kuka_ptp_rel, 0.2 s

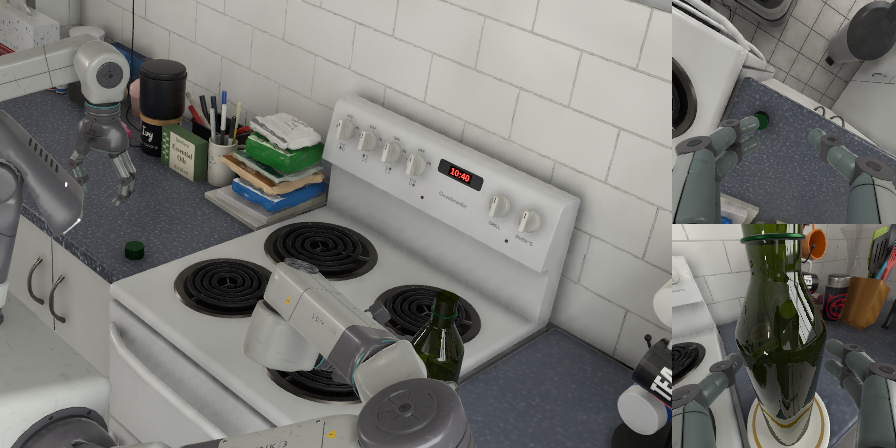R joints -36 130 63 128 -138 96 14, 610 -279 164, 82 -48 -31, -50 -87 0, 87, tips 0 -53 145, 12 51 147, -12 51 146. L joints 145 69 -119 85 -77 101 129, 561 449 136, 0 0 -100, -43 90 0, 52, tips 0 35 145, 12 -34 147, -12 -34 147. Torso joints 161. Camera -317 -892 964, 66 58 -47, 70 -70 11

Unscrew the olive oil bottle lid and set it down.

R: PTP_REL {A1 0.43, A2 0.52, A3 0.49, A4 1.22, A5 0.97, A6 1.37, A7 0.80}
R: GRIP(87.7)
L: GRIP(51.9)
